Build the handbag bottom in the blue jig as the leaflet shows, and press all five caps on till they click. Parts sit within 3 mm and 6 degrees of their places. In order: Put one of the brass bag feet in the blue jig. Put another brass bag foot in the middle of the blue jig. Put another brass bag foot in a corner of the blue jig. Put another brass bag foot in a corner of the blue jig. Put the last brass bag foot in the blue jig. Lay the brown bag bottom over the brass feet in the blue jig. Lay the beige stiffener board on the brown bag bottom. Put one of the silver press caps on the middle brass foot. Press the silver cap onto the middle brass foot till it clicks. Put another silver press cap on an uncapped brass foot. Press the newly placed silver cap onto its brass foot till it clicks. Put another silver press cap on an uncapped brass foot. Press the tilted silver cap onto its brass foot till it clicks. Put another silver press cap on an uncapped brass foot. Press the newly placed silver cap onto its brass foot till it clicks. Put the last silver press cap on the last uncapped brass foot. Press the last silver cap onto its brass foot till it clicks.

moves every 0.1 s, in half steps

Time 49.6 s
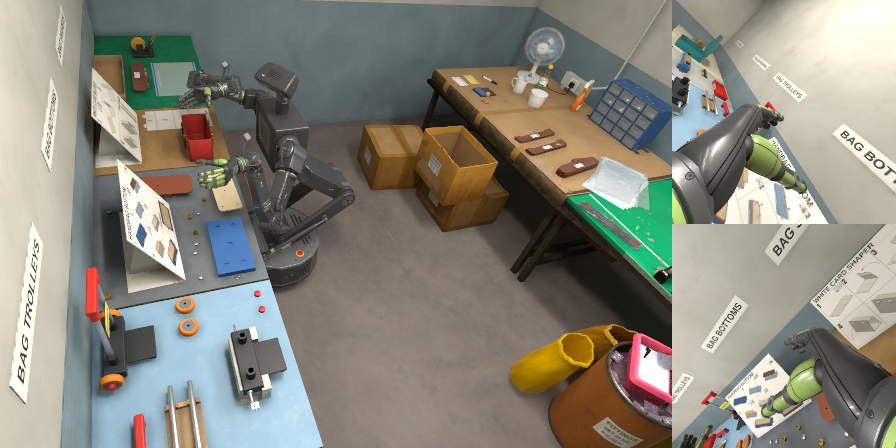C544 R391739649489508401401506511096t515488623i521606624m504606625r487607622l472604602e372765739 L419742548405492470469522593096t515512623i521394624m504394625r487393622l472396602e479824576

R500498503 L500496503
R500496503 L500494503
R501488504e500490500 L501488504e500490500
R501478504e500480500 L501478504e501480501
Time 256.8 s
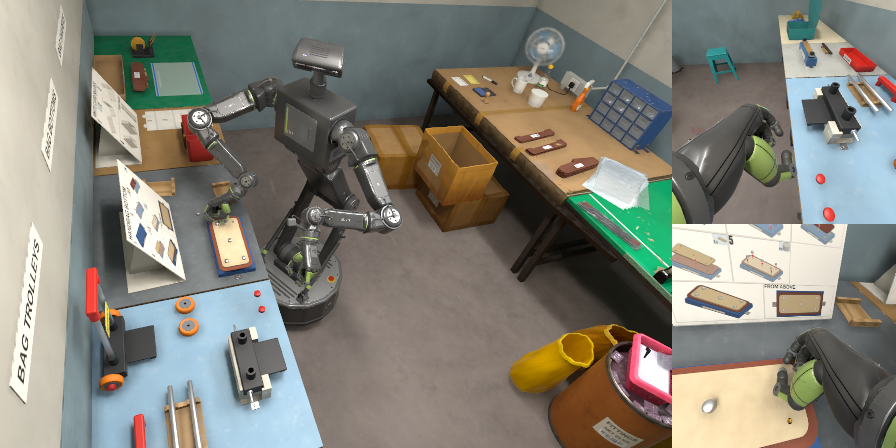C544 R426819560494588454401499511007t518531607i518562608m507543570r490540562l478540556e402741620 L506787475452582468443498582013t518473606i517433607m506457574r490460566l479461560e587763534

Rt500497499
R501502501r500500502l501499503
R503506503r500500502
R504508501
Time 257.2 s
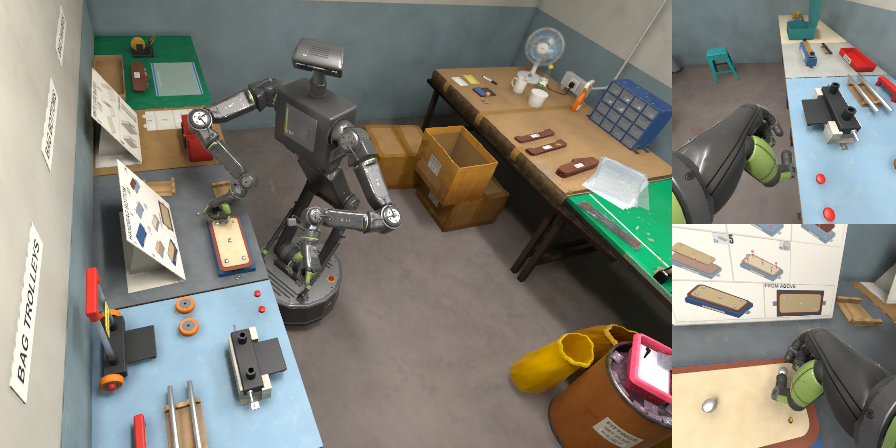C544 R426820560494588453401499511011t518528606i518565608m507544574r490540565l479538559e403742619 L506787475452582468443498582013t518473606i517433607m506457574r490460566l479461560e587763535

R504506501r500501501l500501501
R504506501r500501501
hold
hold
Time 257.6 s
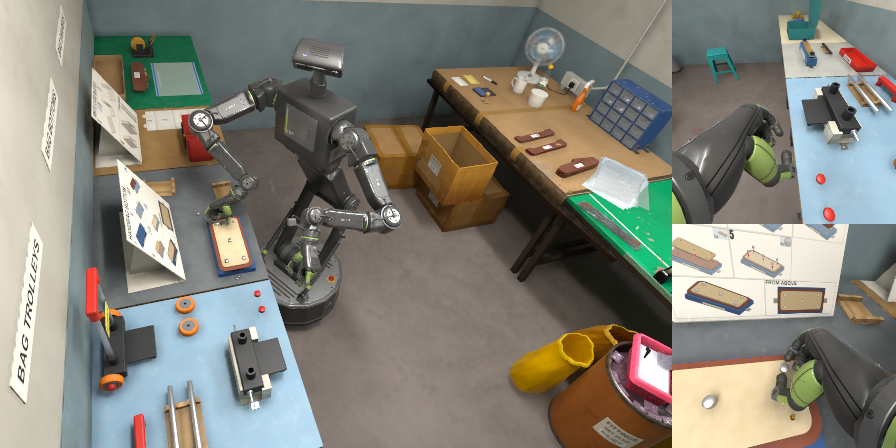C544 R427821560494588453401499511011t518528606i518565608m507544574r490540566l479539560e404743619 L506787475452582468443498582013t518473606i517433607m506457574r490460566l479461560e587763535

R500498503
hold
hold
Rt500505500i500495500
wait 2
Ri501495500
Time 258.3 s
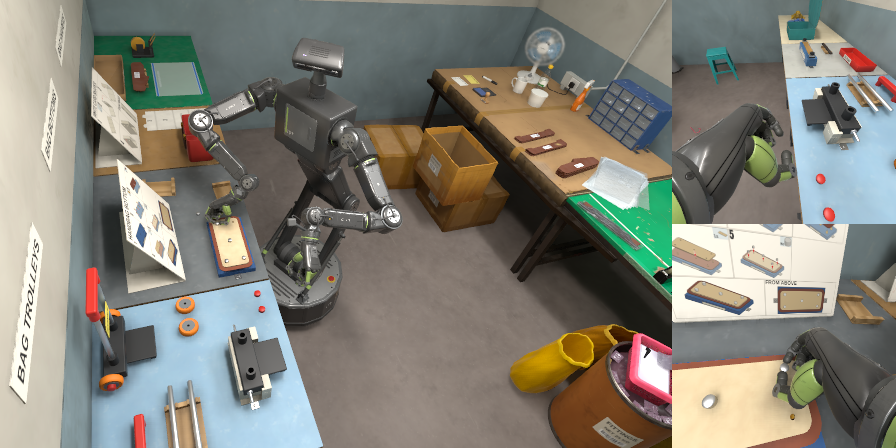C544 R427821560494588453401499511005t518533606i518561608m507544574r490540566l479539560e404743619 L506787475452582468443498582013t518473606i517433607m506457574r490460566l479461560e587763535

Rt500501500i500499500
Rt500498500
Rt500500499i500498499r500500499l500500499
Rt500502498i501495497m500500497r500500497l500500497
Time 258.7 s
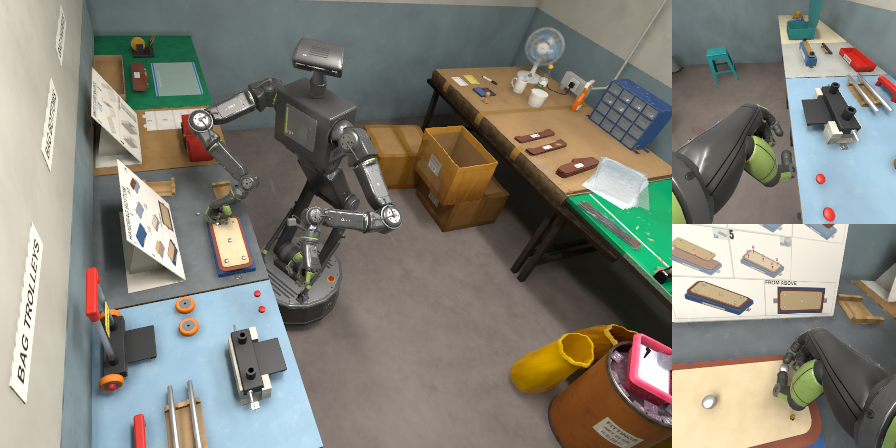C544 R427821560494588453401499511005t518532606i518560608m507544574r490540566l479539560e403743619 L506787475452582468443498582013t518473606i517433607m506457574r490460566l479461560e587763535

Rt500504498i501494497l501500497
Rm500500497r500500497
Rt500505498i501494498m500500497r500500497l501501497
Rm500500497
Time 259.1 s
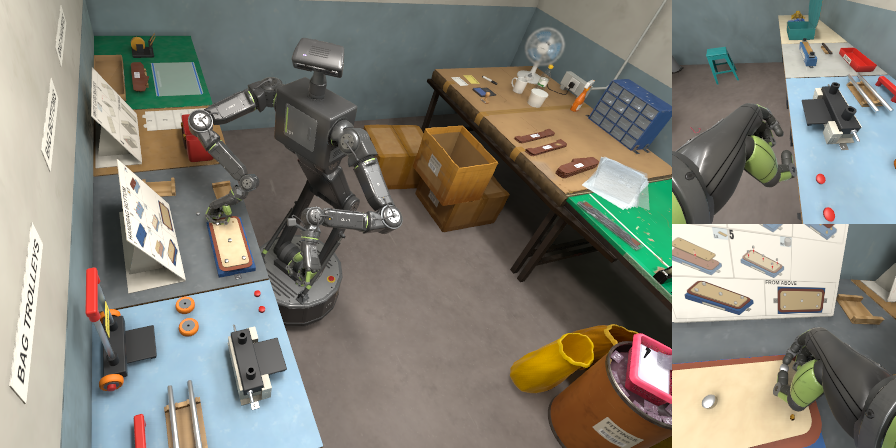C544 R427821560494588453401499511003t518533606i518559607m507544570r490540562l479539556e404743619 L506787475452582468443498582013t518473606i517433607m506457574r490460566l479461560e587763535

Rm500500497r500500497
Ri501493497m500500497r500500497l500500498
hold
R500500503m500500497r500501497l500500498
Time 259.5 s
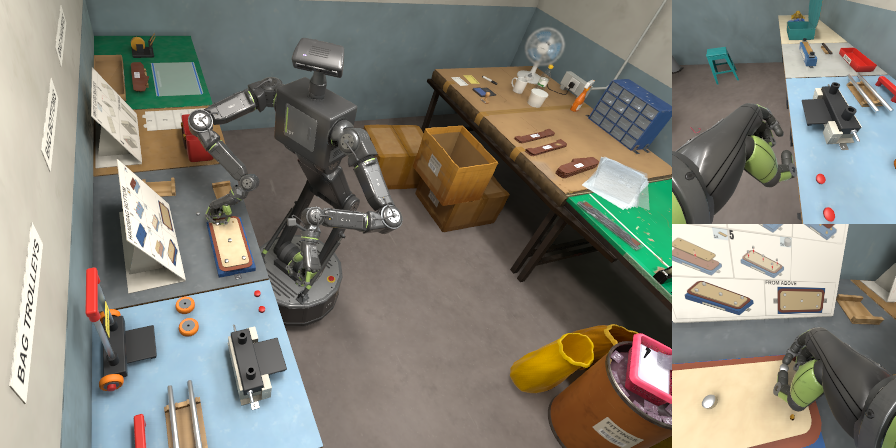C544 R427821560494588453401499511003t517534606i518559608m507544566r490540559l479540553e403743619 L506787475452582468443498582013t518473606i517433607m506457574r490460566l479461560e587763535

R500498503
R500496503m500500497l500501498
R500492503
R500490503t501505498m500501498r499501499
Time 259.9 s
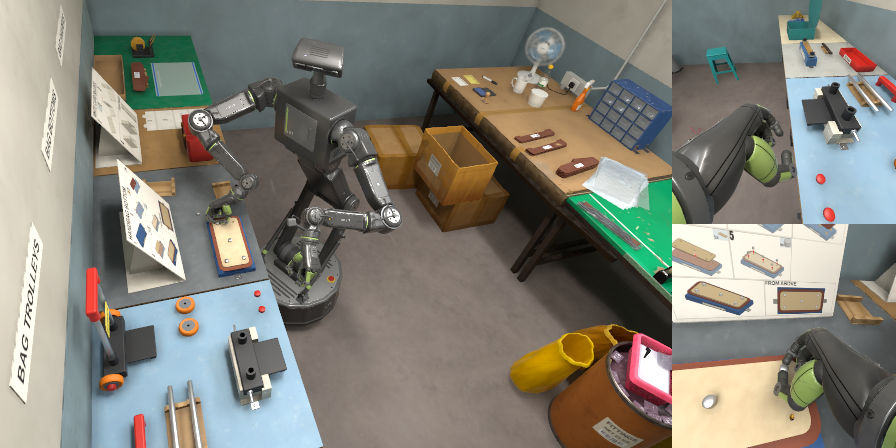C544 R427820560494588454401500511003t517534606i518559608m507544563r490541557l479541551e403743619 L506787475452582468443498582013t518473606i517433607m506457574r490460566l479461560e587763535

hold
R500494503
hold
hold
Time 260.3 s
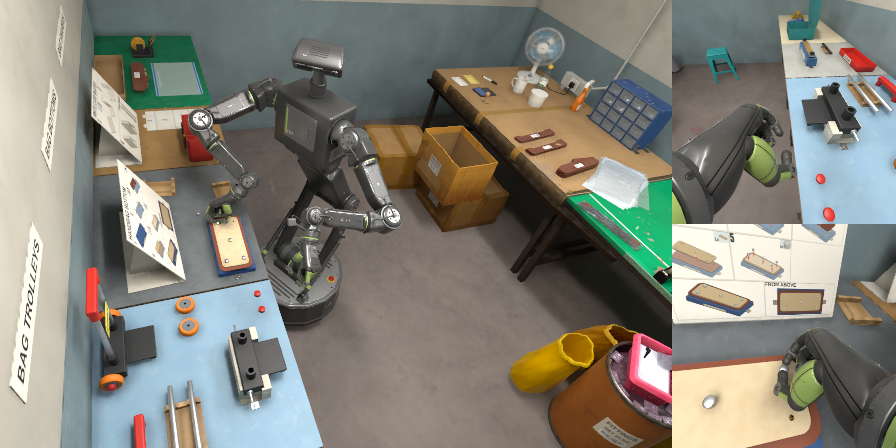C544 R427820560494588453401500511003t517533606i518559608m507545562r490542556l478541551e403742619 L506787475452582468443498582013t518473606i517433607m506457574r490460566l479461560e587763535

hold
hold
R499502501
R499506501
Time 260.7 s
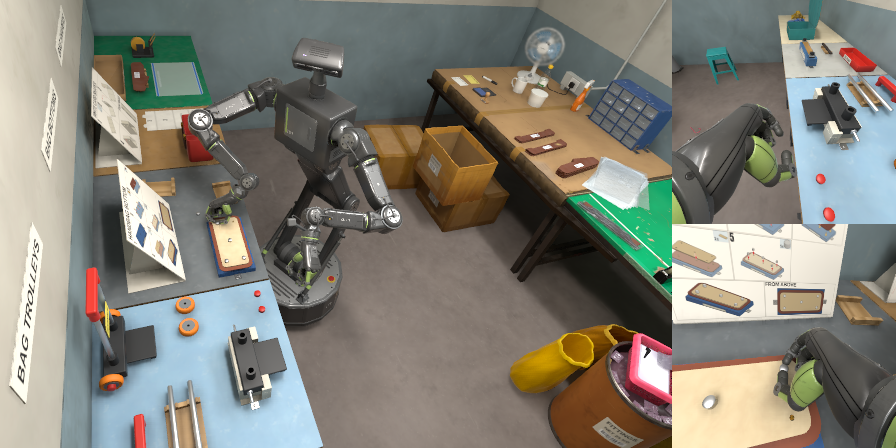C544 R426820560494588453401499511003t517533606i518559608m507545562r490542556l478541551e403742619 L506787475452582468443498582013t518473606i517433607m506457574r490460566l479461560e587763535

R500506503
hold
hold
Rt501503498i501497498
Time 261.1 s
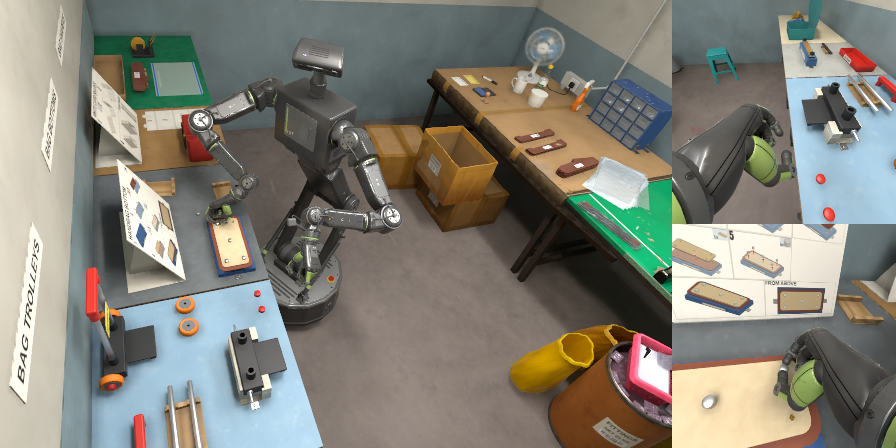C544 R426821560494588453401499511003t518533606i518559608m507545562r490542556l478541551e403743619 L506787475452582468443498582013t518473606i517433607m506457574r490460566l479461560e587763535

Rt499500500i500499500
Rt500498500i500502500
Rt500495501i499504500
Rt500491501i499509499m500499503r500499502l500499502
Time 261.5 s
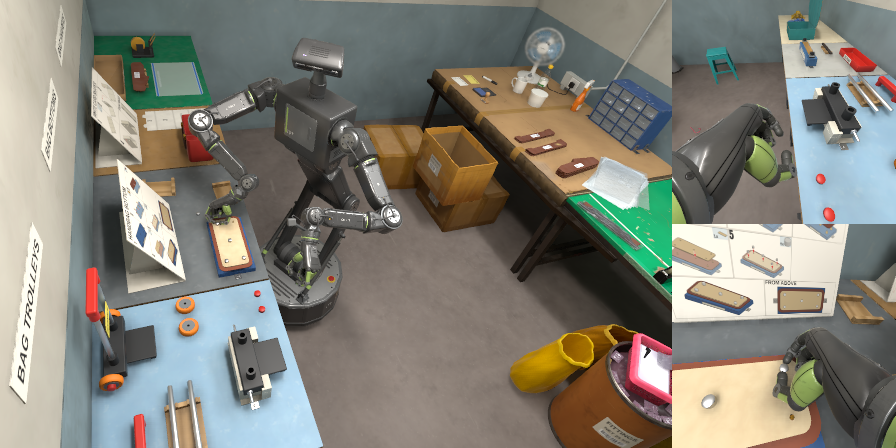C544 R427821560494588454401499511008t517530607i518562608m507545562r490542556l478541551e403743619 L506787475452582468443498582013t518473606i517433607m506457574r490460566l479461560e587763535

Rt500494501m500499506l501497503
Rt500498500i500505500r500499506l500499505
Rt500501499i500501500m499500506r500499504l500499503
Ri500499500m499500506l500500503
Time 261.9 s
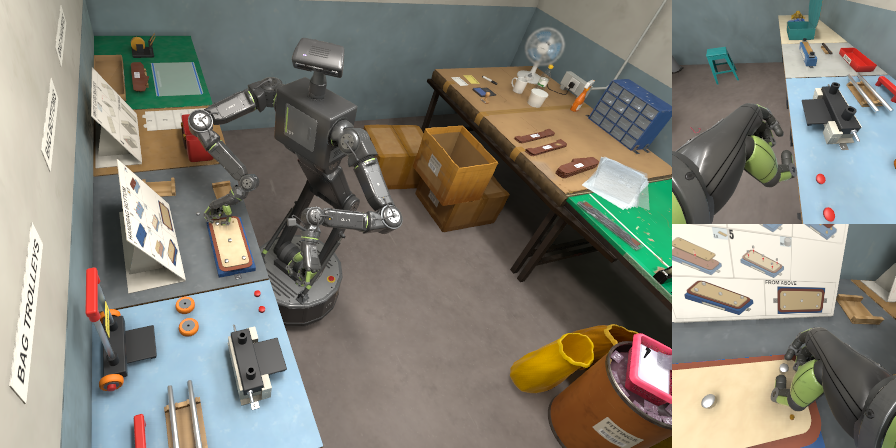C544 R427821560494588453401499511014t518526607i517568608m506544570r490540562l478539556e403743619 L506787475452582468443498582013t518473606i517433607m506457574r490460566l479461560e587763535

Rm500500505r500500502
Rr500500502l501500502
R500496503m500500502r500500502
R500488506r500500502l501500502
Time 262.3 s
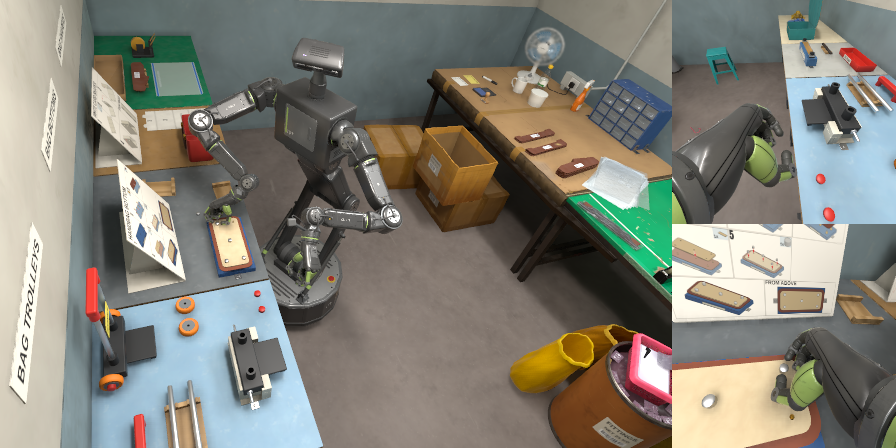C544 R427821560494588453401499511014t517527606i517567608m506544574r490540564l479539558e403743619 L506787475452582468443498582013t518473606i517433607m506457574r490460566l479461560e587763535

R499472510r500500502
R492462523500504500500r500500502
R478462540500512500500l500500501
R463472559500518500500
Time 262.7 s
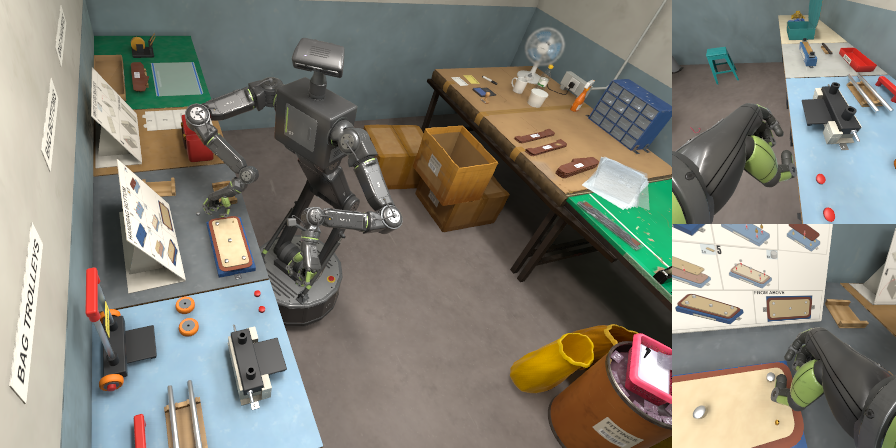C544 R424814566492588454401500517014t517527606i517567608m506544574r490540566l479539559e400739622 L506787475452582468444498582013t518473606i517433607m506457574r490460566l479461560e587763535

R452484570500522500500
R445496575500522500500e470488554
R443504573500522500500
R447514563500520500500
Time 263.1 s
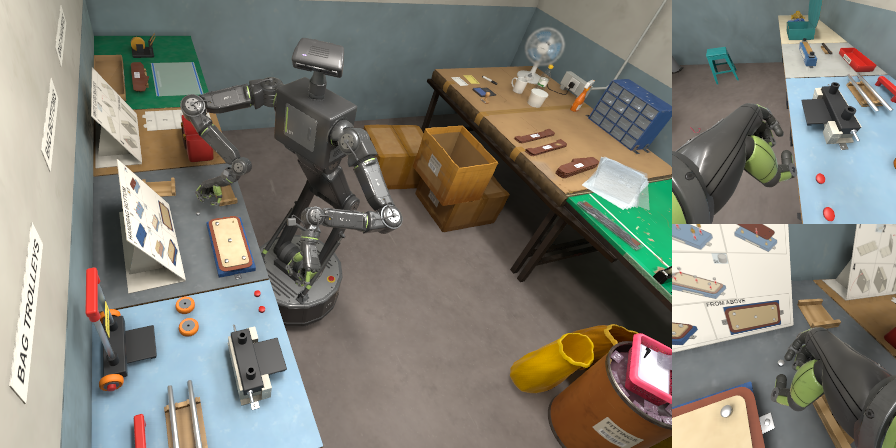C544 R411813581484588456406500533014t517527606i517567608m506544574r490540566l479539560e394737634 L506787475452582468444498583013t518473606i517433607m506457574r490460566l479461560e587763535

R456524549501520499500
R469530529501514499500
R486530509500506500500
R496524499
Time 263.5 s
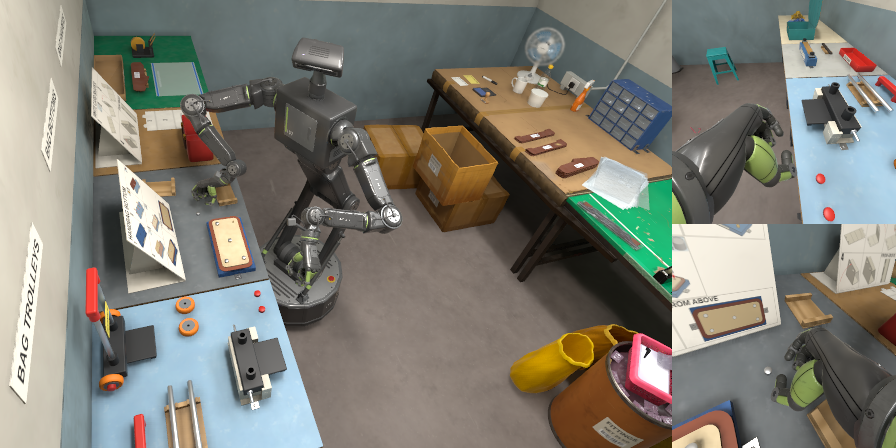C544 R406820586482589457408500540014t517527606i517567608m506544574r490540566l479539560e392739640 L506787475452582468443498582013t518473606i517433607m506457574r490460566l479461560e587763535

hold
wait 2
R500498503
hold
hold
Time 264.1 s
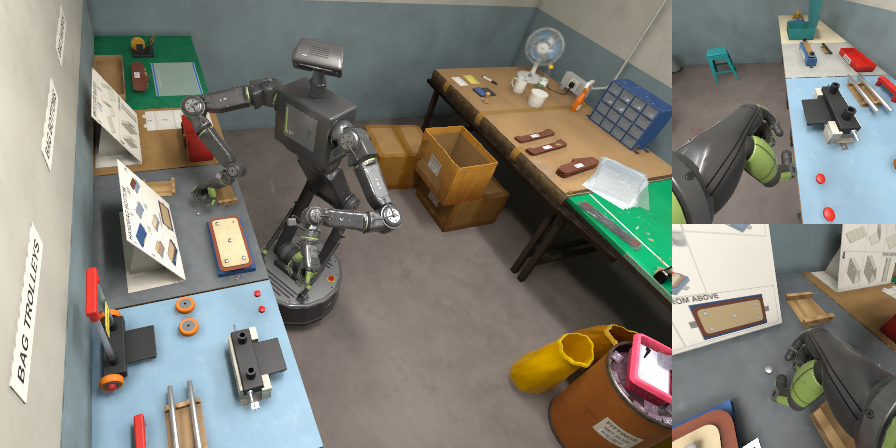C544 R406821586482589457408500540014t517527606i517567608m506544574r490540566l479539560e393740639 L506787475452582468443498582013t518473606i517433607m506457574r490460566l479461560e587763535

R493512493
R486526483
R485534480
R487532482499500499500
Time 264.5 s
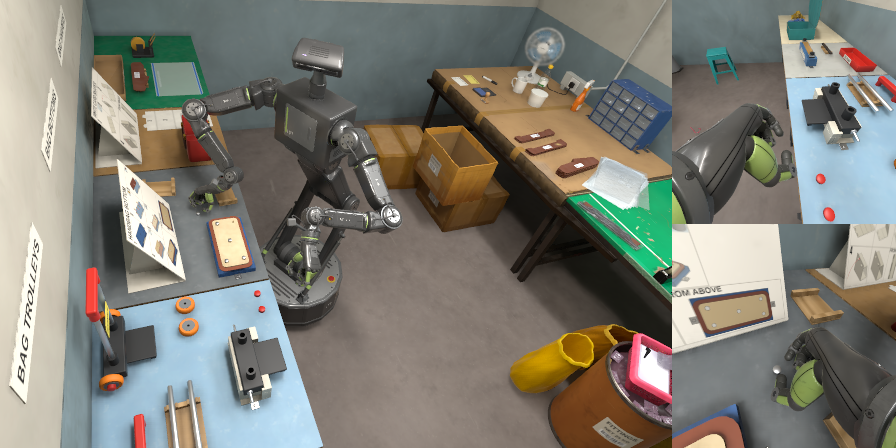C544 R403827582482589457408500540014t517527606i517567608m506544574r490540566l479539560e394743638 L506787475452582468443498582013t518473606i517433607m506457574r490460566l479461560e587763534

R490528487
R494522492
R497512497
hold
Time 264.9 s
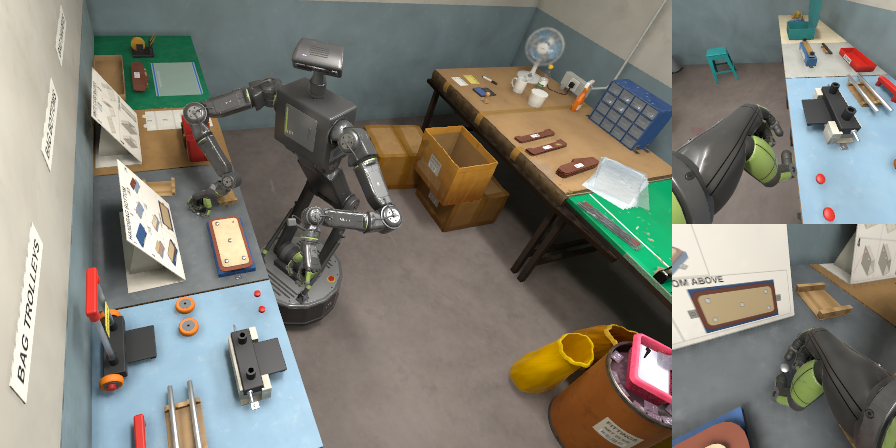C544 R402831580482589457408501540014t517527606i517567608m506544574r490540566l479539560e395745636 L506787475452582468443498582013t518473606i517433607m506457574r490460566l479461560e587763535

hold
R500498503
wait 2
Rt500505500i501495500
hold
Ri500495500
Ri500495500
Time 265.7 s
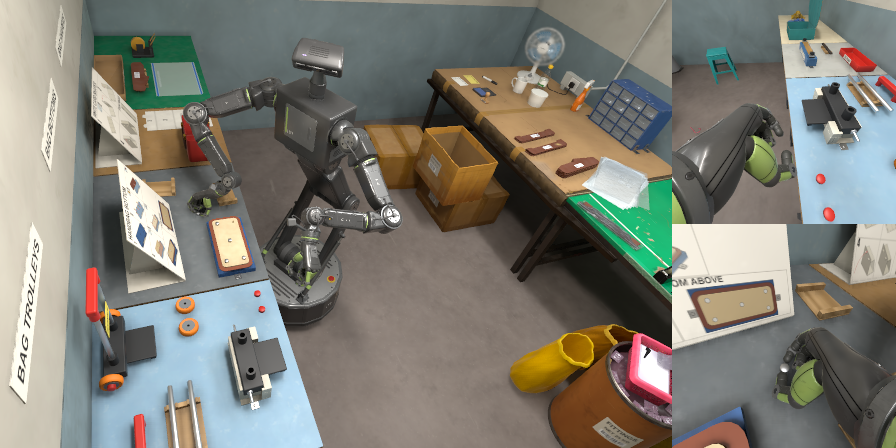C544 R402831580482589457408501540007t518531606i518563608m506544574r490540566l479539560e395745636 L506787475452582468443498582013t518473606i517433607m506457574r490460566l479461560e587763535

Rt500501500i500495500
Rt500497500i501495500
Rt500498500i500499500
Rt500502499i500498498m500500499r500500499l500500499
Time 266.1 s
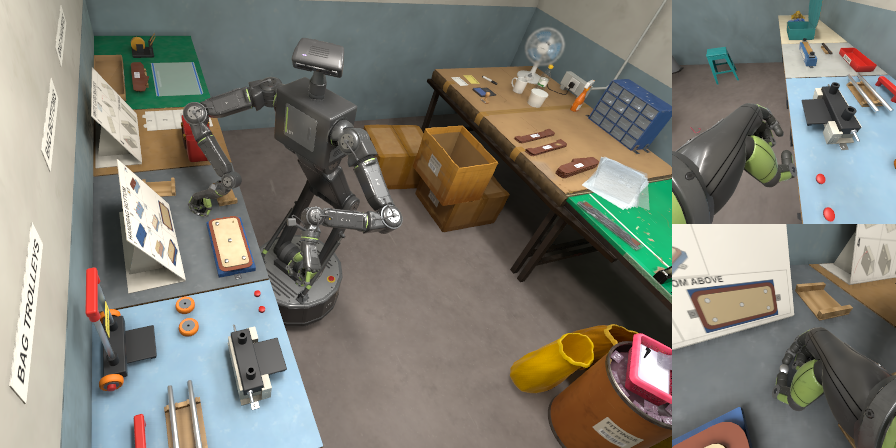C544 R402831580482589457408501540006t517530606i518558608m506544574r490540566l479539560e395745636 L506787475452582468443498582013t518473606i517433607m506457574r490460566l479461560e587763535

Rt501506498i501496497m500500497r500500497l501500497
Rt501509497i502493496
Rm500500497r500500497l501501497
Ri501492496m500500497r500500497l501501497
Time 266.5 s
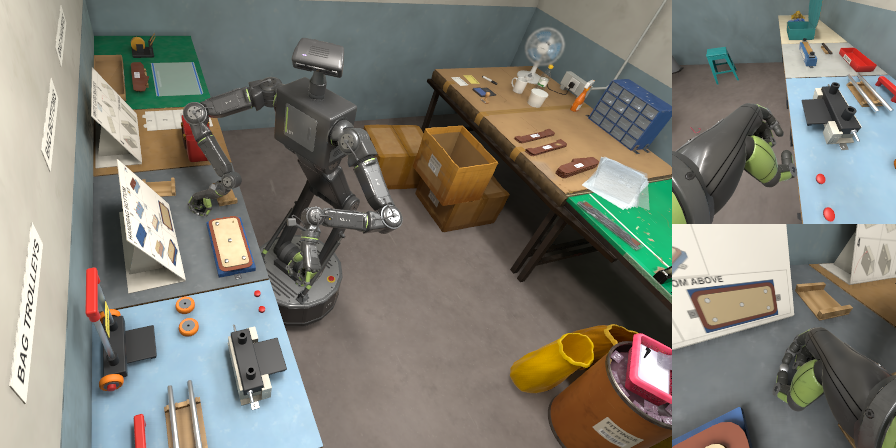C544 R402831580482589457408501540003t518533606i519558608m506544571r490540563l479539557e395745636 L506787475452582468443498582013t518473606i517433607m506457574r490460566l479461560e587763535

Rm500500497
Rm500500497r500500497l500500498
Rm500500497r500501497l500500498
R501488501
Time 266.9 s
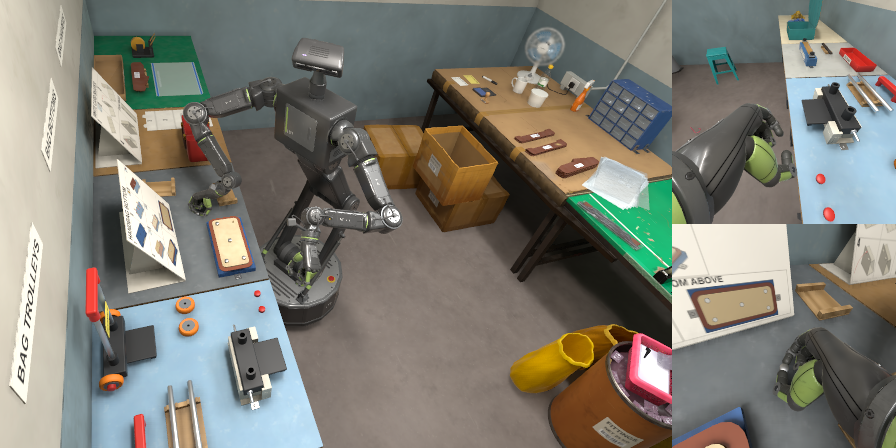C544 R402831580482589457408501540003t518533606i518559608m506544568r490540560l479540554e395745636 L506787475452582468443498582013t518473606i517433607m506457574r490460566l479461560e587763535

R507466501m500500497r500501497l500501498
R525452494500494500500
R552448486500482500500i502491496m500500497r500501498
R577454480500474500500
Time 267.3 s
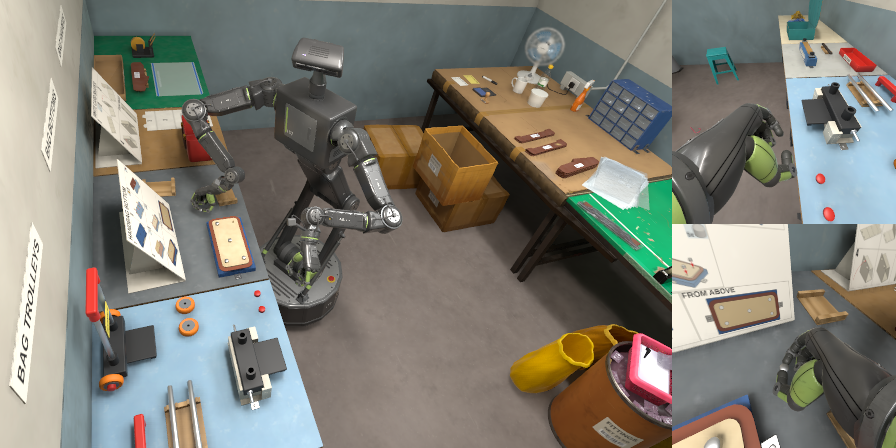C544 R408822578485589456406501534003t518533606i518559608m506544564r490541557l479541552e395741635 L506787475452582468443498582013t518473606i517433607m506457574r490460566l479461560e587763535

R589460477500472500500m500501498r499501499l500501499
R593464476500472500500e524490446
R594466474500472500500
R589474477500474500500
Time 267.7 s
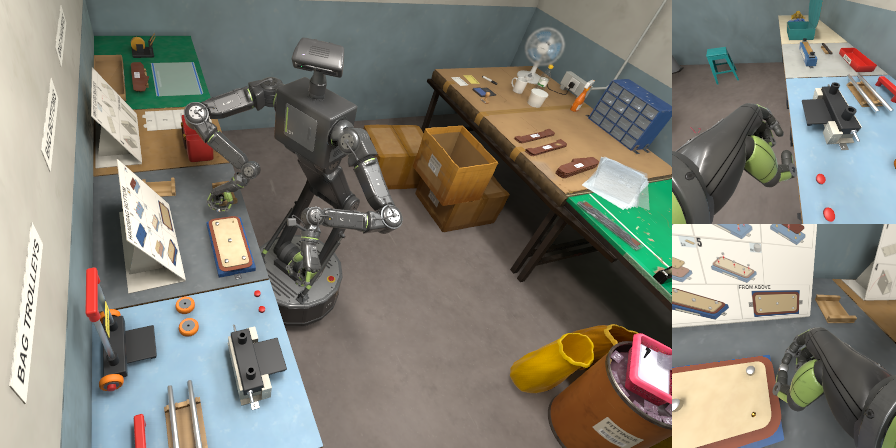C544 R428814573494589454401500514003t518533606i519558608m506545563r490542556l478542551e399739624 L506787475452582468443498582013t518473606i517433607m506457574r490460566l479461560e587763535

R577490480500474500500
R556508488499480499500
R530524495499490499500
R508526500
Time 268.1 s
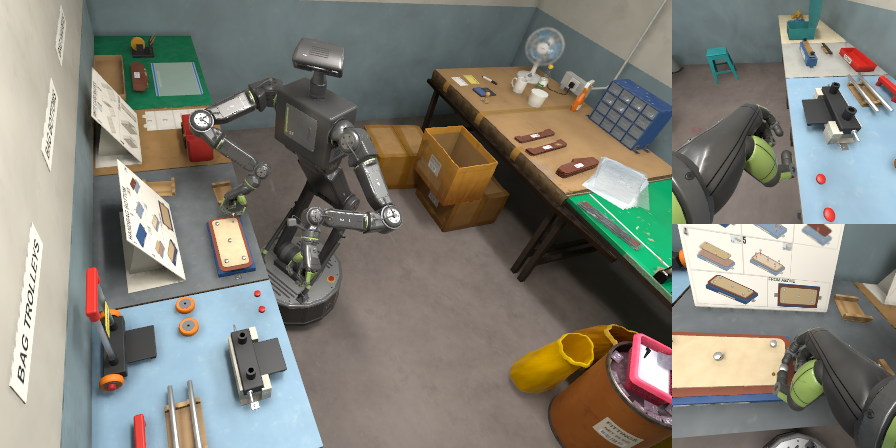C544 R441816569500589454400501500003t518533606i519558608m506545563r490542556l478542551e405742617 L507787475452582468443498582013t518473606i517433607m506457574r490460566l479461560e587763535

hold
hold
R500498503
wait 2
R501506490
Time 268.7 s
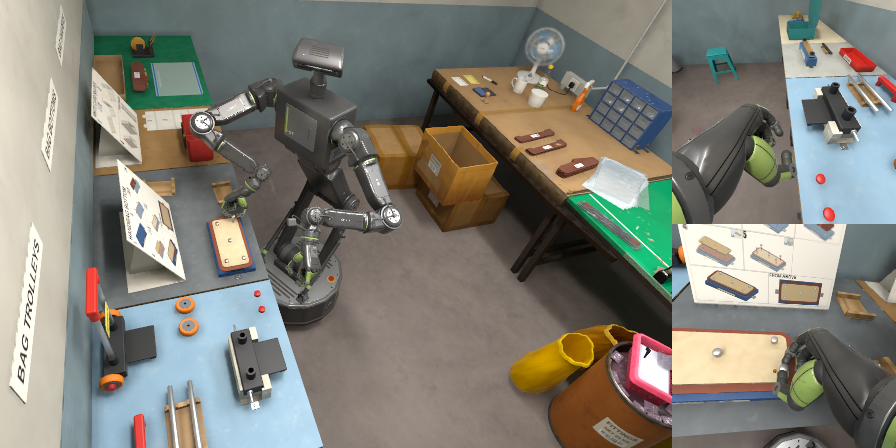C544 R441818569501589454400501500003t518533606i519558608m506545563r490542556l478542551e405743617 L506787475452582468443498582013t518473606i517433607m506457574r490460566l479461560e587763535

R502512477
R502508483501500501500
hold
hold
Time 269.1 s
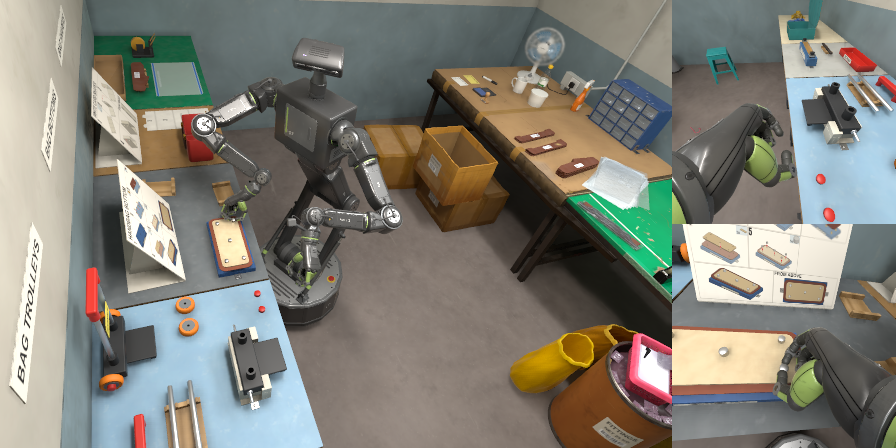C544 R442819565500589454400500500003t518533606i519558608m506545563r490542556l478542551e407744615 L506788475452582468443498582013t518473606i517433607m506457574r490460566l479461560e587763535

hold
hold
hold
R500500503
R500504503
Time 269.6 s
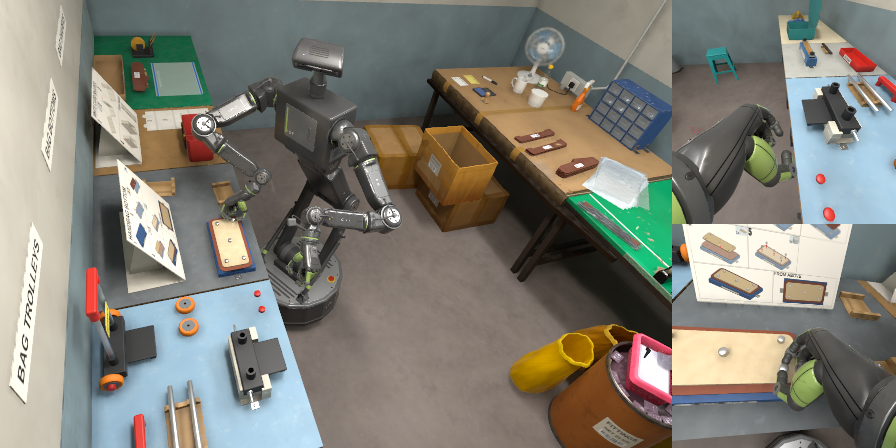C544 R441819565500589454400500500003t518533606i519558608m506545563r490542556l478542551e407744615 L506787475452582468443498582013t518473606i517433607m506457574r490460566l479461560e587763535

R500506503
R500506503
hold
hold
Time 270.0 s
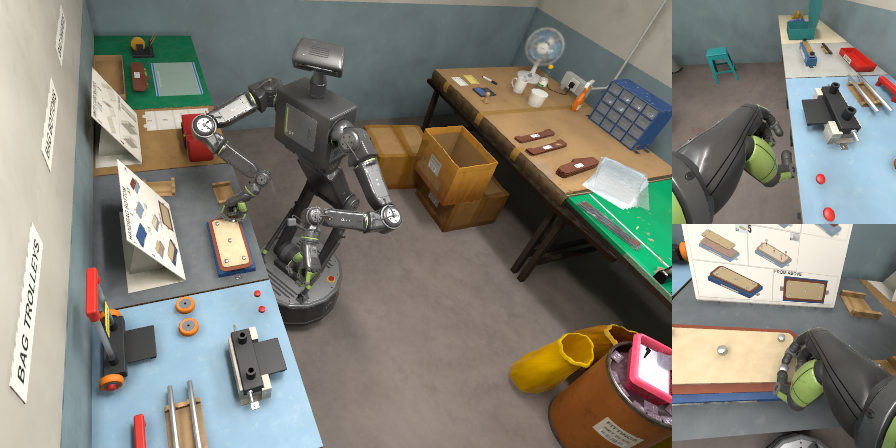C544 R441821566500589454400500500003t518533606i519558608m506545563r490542556l478542551e407745615 L506787475452582468443498582013t518473606i517433607m506457574r490460566l479461560e587763535

hold
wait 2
Rt500503499i500495498
Rt500499500i500499500
Rt500498500i500502500
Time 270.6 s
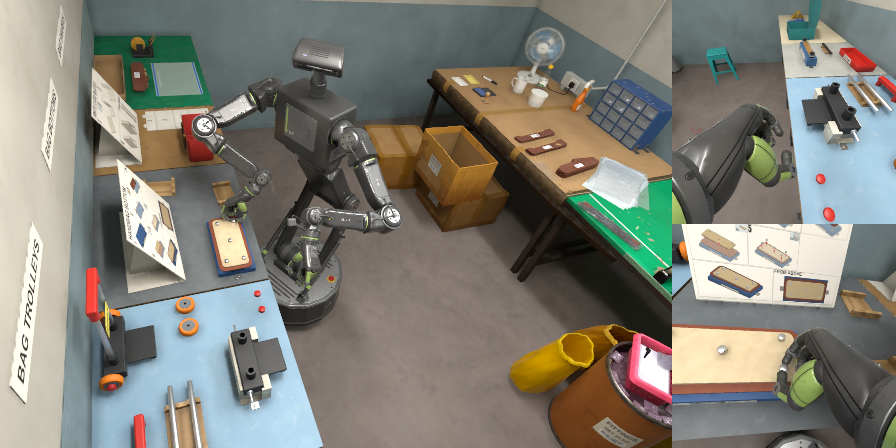C544 R442821566500589454400500500004t518532607i519559609m506545563r490542556l478542551e407745615 L506787475452582468443498582013t518473606i517433607m506457574r490460566l479461560e587763535

Rt500496500i500504500
Rt500494501i500507499m500499503r500499502l500499501
Rt499496500i499506499m500499507r501497503l501497503
Rt499499500i499503499m500499509r500499506l501498505
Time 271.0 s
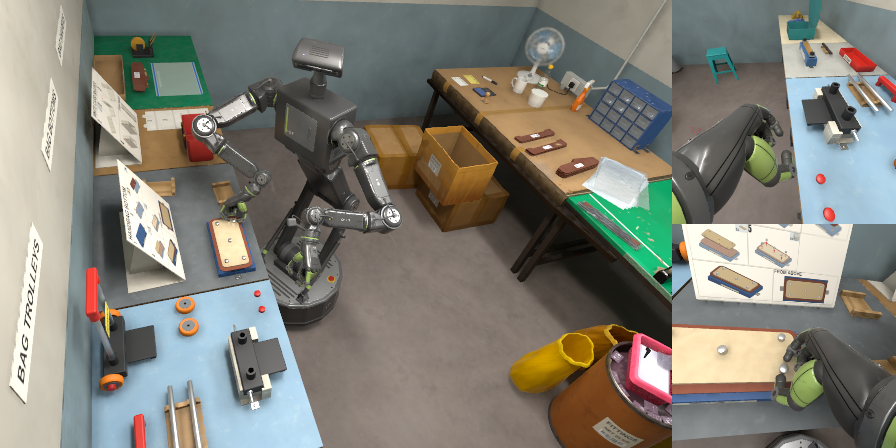C544 R442821566500589454400500500013t518527607i518565608m506544567r490540558l478539553e407745615 L506787475452582468443498582013t518473606i517433607m506457574r490460566l479461560e587763535

Rr500499504
Rt500502500m500500505r500500503l500500502
Rr500500502l500500502
Rm500500502r500500502
Rr500500502
R500496503r500500502l501500502
